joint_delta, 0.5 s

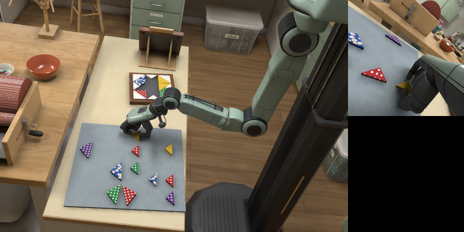R joints 5 -1 105 -1 -67 3, 573 -29 12, 0 0 -100, 99 -13 0, 17, tips 22 31 129, 23 82 131, 8 52 90, -13 48 80. Torso joints 671. Base. Camera 514 1056 1169, -6 -73 -68, -99 -4 13

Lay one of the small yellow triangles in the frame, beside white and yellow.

R500500500500500500494t500503500i500494499m500499496r500500496 B500500500
